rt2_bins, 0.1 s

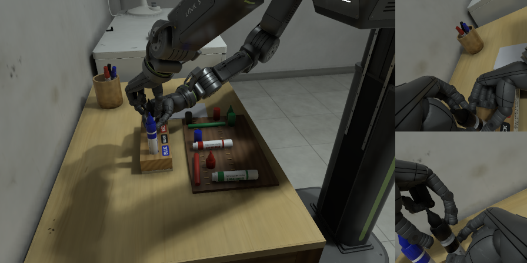R 572 68 829, 35 88 -33, 93 -37 0, 6, tips 15 26 104, 16 53 106, 6 37 53, -9 36 47, -18 35 43. L 574 74 873, -2 0 -100, -73 68 1, 26, tips 13 -20 105, 20 -59 106, 5 -59 106, -8 -34 51, -18 -33 47. Base. Camera 555 682 1195, -13 -83 -54, -99 16 -1

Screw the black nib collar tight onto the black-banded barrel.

0 128 128 128 128 128 128 255 128 128 128 128 128 128 128 128 128 128 128 128 128 128 128 129 128 129 123 129 166 173 128 128 128 128 128 128 128 128 128 128 128 128 128 128 128 128 128 128
